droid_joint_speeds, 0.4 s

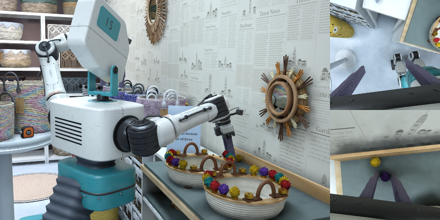R joints 104 8 -110 49 -83 82 -102, 654 -143 839, 20 -16 -97, -63 -78 0, 40. L joints -3 143 36 87 -33 110 -152, 327 296 1156, 0 0 -100, 0 -100 0, 128. Torso joints 215. Base. Camera -646 -1027 1274, 70 70 -14, 71 -70 2

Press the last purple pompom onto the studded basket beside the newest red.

[0.00, 0.00, 0.00, 0.00, 0.00, 0.00, 0.00, 1.00, 0.00, 0.00, 0.00, 0.00, 0.00, 0.00, 0.00, 0.00, 0.000, 0.000, 0.000, 0.000]
